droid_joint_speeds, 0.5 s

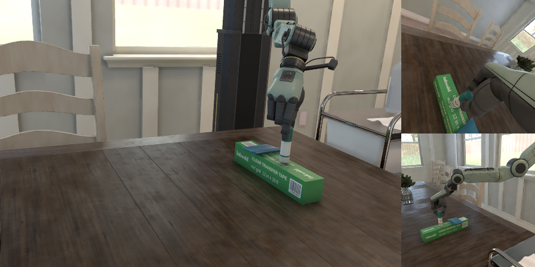R joints 24 43 47 -17 -56 29, 766 -347 147, 0 0 -100, 67 -75 1, 11, tips 20 33 149, 21 72 150, 8 54 76, -13 52 67. Torso joints 738. Camera 1585 -943 428, -88 38 -29, 38 92 5

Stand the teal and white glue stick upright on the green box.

[0.00, 0.01, -0.05, -0.01, 0.04, 0.01, 1.00, -0.002, -0.018, 0.005, -0.002, 0.016, 0.008, 0.000, 0.000, 0.000, 0.000, 0.000, 0.000, 0.000]
